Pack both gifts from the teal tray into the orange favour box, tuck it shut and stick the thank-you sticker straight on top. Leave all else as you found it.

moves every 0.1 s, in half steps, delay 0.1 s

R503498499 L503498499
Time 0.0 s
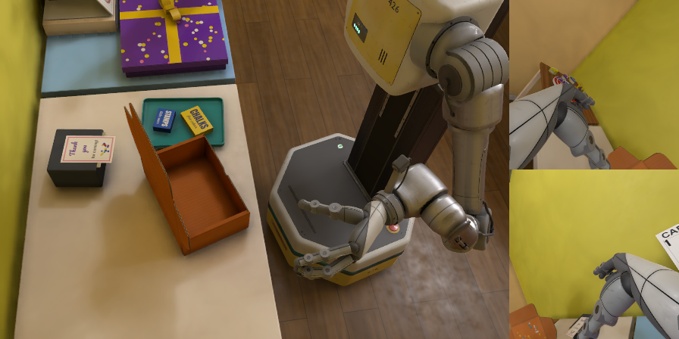C557 R436688508505523403411457485104t509490633i525612635m507613635r489613631e523702612 L530692346402515510510502599104t509510633i525388635m506387635r489387631e637752381

R500498475508500496500
R495496435520502492500
R487494409527502490500 L503500499
R480494406529502489500
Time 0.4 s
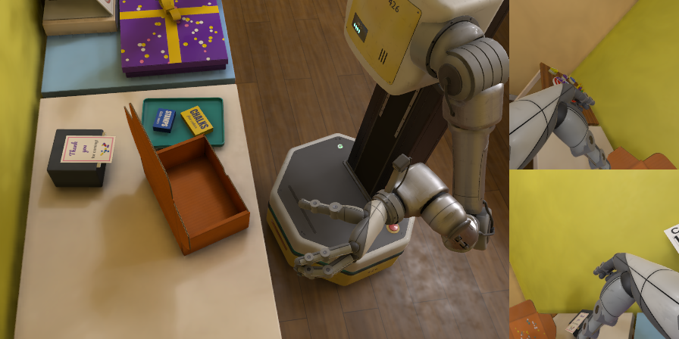C557 R434688497506533406409463481104t509490633i525612635m507613635r489613631e514692611 L530691345402515510510503599104t509510633i525388635m506387635r489387631e637752381

R473494414529502489500
R472492427527504490500
R474494436524504491500
R475494438524502491500
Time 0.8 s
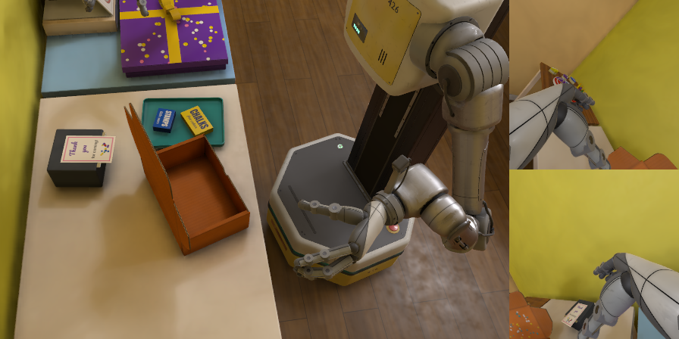C557 R429688483508547412407473477104t509490633i525612635m507613635r489613631e501675605 L530692345402515510510502599104t509510633i525388635m506387635r489387631e637752381

R473494438524502491500e441396437
R471494437524502491500e446404430
R473498431527502490500e445412420
R469496419529502489500e442402398
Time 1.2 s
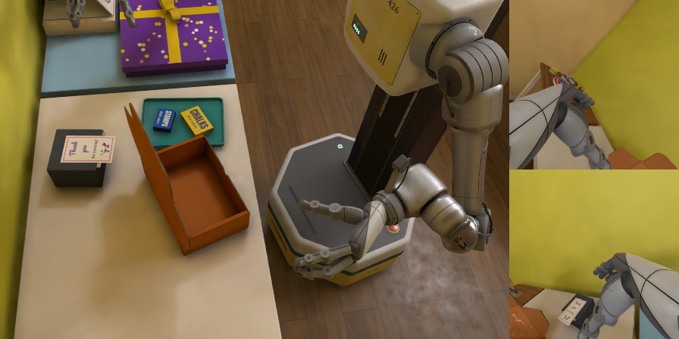C557 R422688468512561421405484474104t509490633i525612635m506613635r489613631e487651589 L530692345402515510510502599104t509510633i525388635m506387635r489387631e636752381

R466496408534502488500e444386373
R464496407534502488500e456382358
R471494420529502491500e471396363
R482494454518502496500e487434409
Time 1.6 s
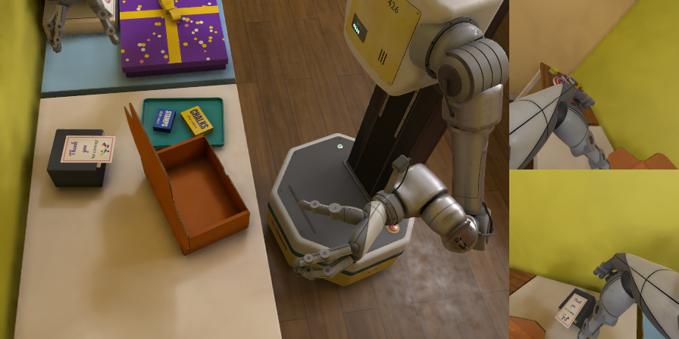C557 R416689451518574435404499472104t509490633i525612635m506613635r489613631e478629563 L530692345402515510510502599104t509510633i525388635m506387635r489387631e637752381

Re497472461 L503498503
Re497498490
hold
R502498501
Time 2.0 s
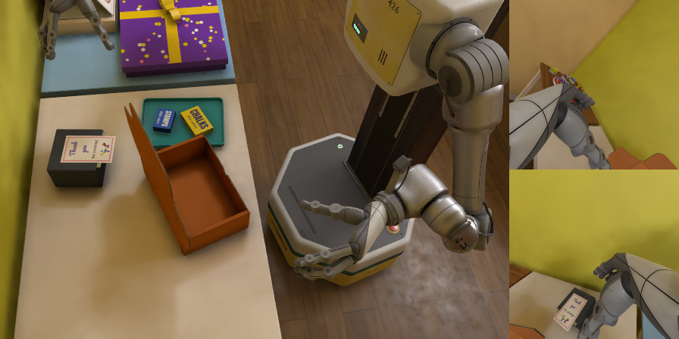C557 R415689449518576438404500473104t509490633i525612635m506613635r489613631e478626559 L530692345402515510510502599104t509510633i525388635m506387635r489387631e637752381

B499501501
B494509505
B484522512
B475533518
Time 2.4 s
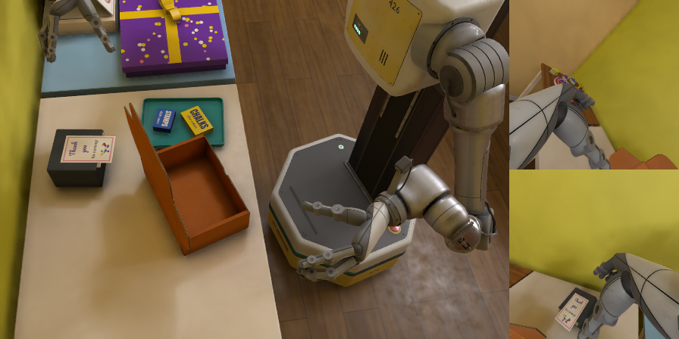C557 R417690445519576438404500471104t509490633i525612635m506613635r489613631e481626555 L534692343402515508509503600104t509510633i525388635m506387635r489387631e642752380

B471538521
R511492493502500501500 B474536519
B481527514
B491513507
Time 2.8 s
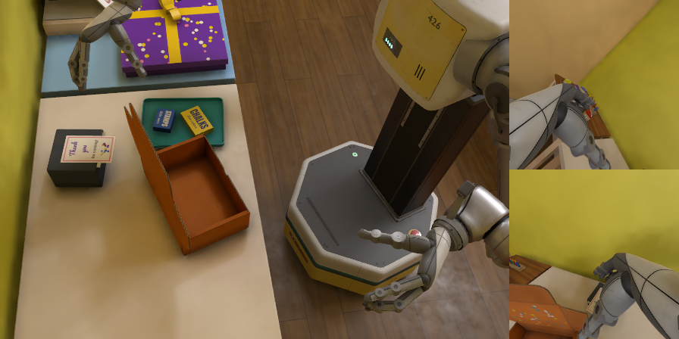C557 R439688424521577440406500466104t509490633i525612635m507613635r489613631e493625539 L561692329401514503503502600104t509510633i525388635m506387635r489387631e663752373

hold
hold
hold
hold
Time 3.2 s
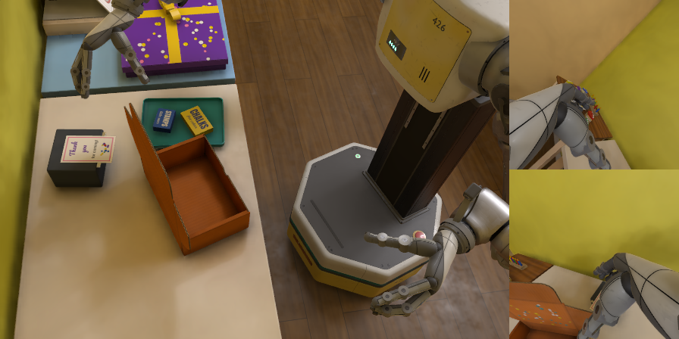C557 R437689425522576439406501466104t509490633i525612635m506613635r489613631e493625538 L559692330401515503503503600104t509510633i525388635m506387635r489387631e664752373

hold
hold
hold
hold
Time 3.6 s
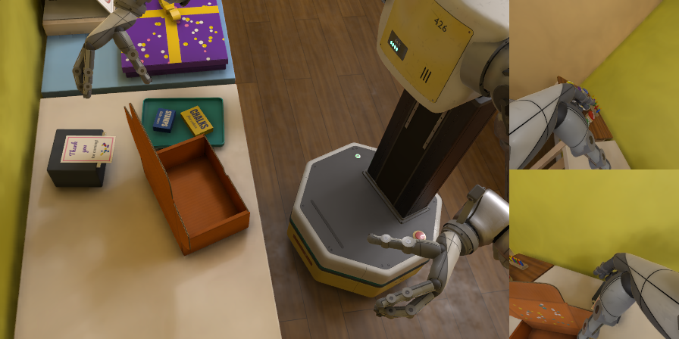C557 R438689424522577440406500466104t509490633i525612635m506613635r489613631e493625538 L560692329401515503503502600104t509510633i525388635m506387635r489387631e664752373

hold
hold
R504502502 L502504501
R502516501e498518495 L502516501e496518498
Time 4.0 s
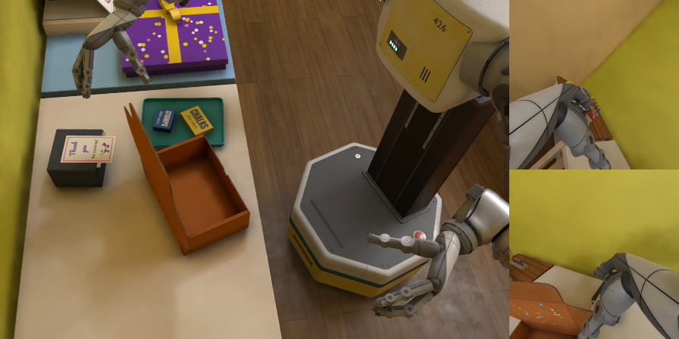C557 R438689424522577440406500466104t509490633i525612635m506613635r489613631e493626538 L560692329401515503503502600104t509510633i525388635m506387635r489387631e665752373

R501534503e498534495 L502532501e497536497
R502544501e500544496 L502542501e495546496
R502538501e500540496 L502538501e495542496
R504524502e500528496 L501526503e495530496
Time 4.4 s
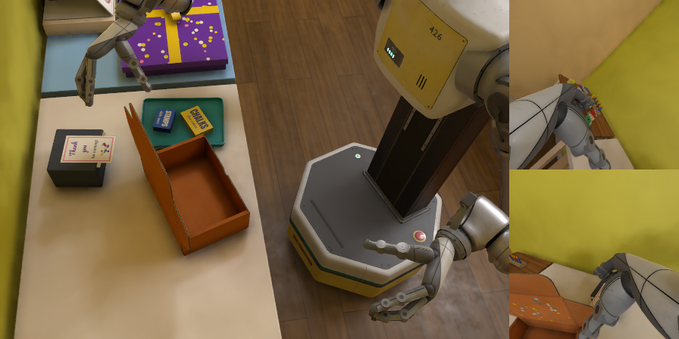C557 R438696424522577440406500466104t509490633i525612635m506613635r489613631e493631538 L560699329401515503503502600104t509510633i525388635m506387635r489387631e665758373

R504508502
hold
hold
hold
